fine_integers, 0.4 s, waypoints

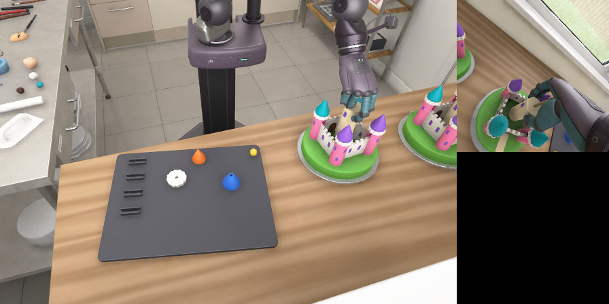R 582 305 162, -1 0 -100, 99 14 -1, 34, tips 15 21 125, 24 69 126, 6 70 125, -10 38 58, -22 42 51. Camera 1131 -51 678, -65 5 -76, 9 100 -1
58164,30497,16189,-20541,-23676,12,3377,1467,2107,12451,2364,6938,12583,597,7029,12541,-1013,3771,5810,-2196,4165,5099

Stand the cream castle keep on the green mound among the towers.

58156,30451,14008,-20540,-23682,8,1878,1692,4388,11878,2201,5662,12272,603,5969,12229,-1026,3764,5815,-2159,4166,5086
